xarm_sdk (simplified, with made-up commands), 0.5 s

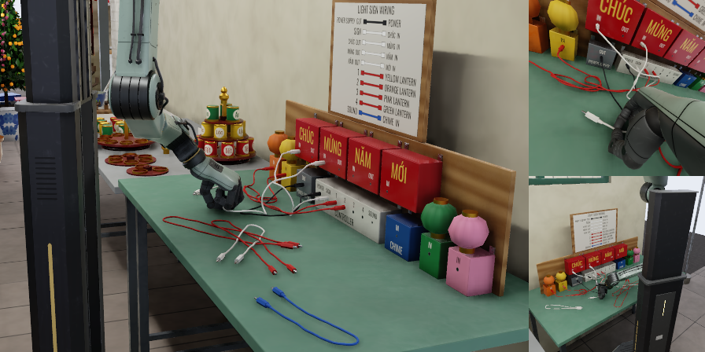R 235 266 0, 2 23 -97, 99 -12 -1, 0, tips 23 46 129, 25 61 130, 8 54 76, -13 52 67. Base. Camera 313 -1598 546, 1 97 -23, 100 -1 2
arm.set_servo_cartesian([234.6, 265.6, 0.3, -179.7, -13.1, 83.3])
arm.set_gripper_position(0)
arm.move_thumb(22.6, 46.5, 128.7)
arm.move_index(25.4, 60.9, 130.3)
arm.move_middle(8.4, 53.9, 75.6)
arm.move_ring(-13.3, 52.1, 67.4)
base.move(0.0, 0.0, 0.0)

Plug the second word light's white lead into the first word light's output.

arm.set_servo_cartesian([234.7, 265.6, 0.5, -179.6, -13.1, 83.3])
arm.set_gripper_position(75)
arm.move_thumb(22.1, 35.5, 129.1)
arm.move_index(23.0, 77.1, 130.9)
arm.move_middle(8.4, 52.5, 84.8)
arm.move_ring(-13.3, 48.5, 80.3)
base.move(-0.1, 0.0, 0.0)
